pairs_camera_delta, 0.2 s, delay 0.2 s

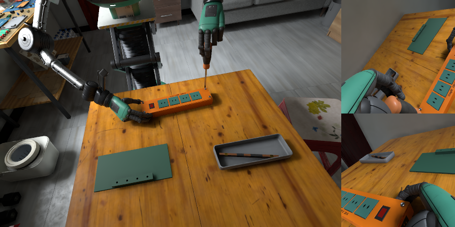R -105 -18 725, 81 4 58, 40 69 -61, 68, tips 15 7 125, 24 91 125, 6 90 125, -10 43 56, -22 42 51. L 122 -220 608, 15 65 75, 24 -76 61, 24, tips 16 -28 124, 23 -65 125, 6 -67 126, -10 -43 56, -21 -38 54. Base. Camera 1237, -10 -64 -77

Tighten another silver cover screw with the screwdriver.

R: position x=+0 y=+0 z=+0 rotation rx=+0.0 ry=-0.1 rz=-0.1 grip=-15 thumb thumb_x=+2 thumb_y=+29 thumb_z=-3 index index_x=-1 index_y=-16 index_z=+0 middle middle_x=+0 middle_y=-15 middle_z=-2 ring ring_x=+0 ring_y=-1 ring_z=+0 little little_x=+0 little_y=+0 little_z=+0 | L: position x=+1 y=+5 z=-5 rotation rx=-5.3 ry=-28.9 rz=-36.9 grip=-15 thumb thumb_x=+1 thumb_y=-27 thumb_z=-9 index index_x=-2 index_y=+12 index_z=-4 middle middle_x=+0 middle_y=+15 middle_z=-6 ring ring_x=+0 ring_y=+0 ring_z=+0 little little_x=+1 little_y=+0 little_z=+0 | base forward=+0 left=+0 turn_left=+0.0
